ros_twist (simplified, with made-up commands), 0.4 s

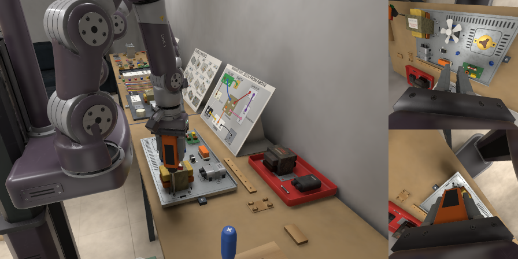R 256 -74 154, -1 0 -100, -87 50 1, 46. L 361 223 164, 0 -42 -91, 0 91 -42, 19. Base. Camera 119 -731 568, 27 85 -45, 95 -31 -3

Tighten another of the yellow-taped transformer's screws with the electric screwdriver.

right_twist: {linear: {x: -0.001, y: 0.000, z: -0.005}, angular: {x: 0.00, y: 0.00, z: 0.00}}
right_gripper: {position: 0.036}
left_twist: {linear: {x: 0.000, y: 0.000, z: 0.000}, angular: {x: 0.00, y: 0.00, z: 0.00}}
left_gripper: {position: 0.019}
cmd_vel: {linear: {x: 0.000, y: 0.000}, angular: {z: 0.000}}
